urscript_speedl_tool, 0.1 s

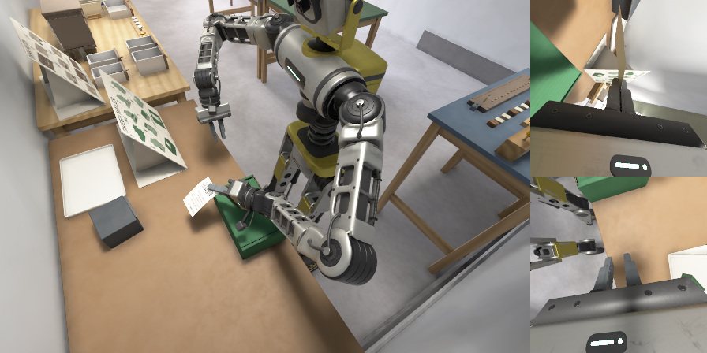R -149 655 696, 14 95 -27, -88 0 -47, 20. L -144 655 466, -89 19 41, -28 -95 -16, 0. Base. Camera 806, 2 79 62, 100 -3 0

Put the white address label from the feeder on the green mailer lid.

speedl(in_tool([0.000, 0.000, 0.000, 0.00, 0.00, 0.00]), a=5) # right
rq_move(210) # right
speedl(in_tool([-0.098, -0.068, -0.244, 0.04, -0.17, 0.01]), a=5) # left
rq_move(255) # left
set_base([0.000, 0.000, 0.00])
